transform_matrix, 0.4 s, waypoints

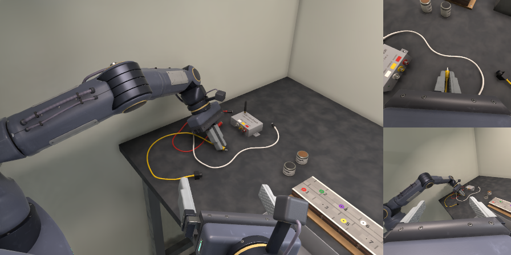R 394 -198 336, 37 91 -18, 88 -40 -25, 110. L 670 203 16, 22 -52 -83, -92 -39 0, 9. Camera 184 -469 706, 40 69 -60, 86 -51 -2
right matrix: 0.296 0.882 0.366 0.394 0.066 -0.401 0.914 -0.198 0.953 -0.246 -0.177 0.336; gripper: 0.110
left matrix: 0.324 -0.921 0.217 0.670 -0.760 -0.390 -0.519 0.203 0.563 0.003 -0.827 0.016; gripper: 0.009

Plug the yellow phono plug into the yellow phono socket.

right matrix: 0.295 0.883 0.366 0.394 0.067 -0.401 0.914 -0.198 0.953 -0.245 -0.177 0.336
left matrix: 0.427 -0.858 0.285 0.676 -0.709 -0.513 -0.484 0.205 0.562 0.004 -0.827 0.033; gripper: 0.000
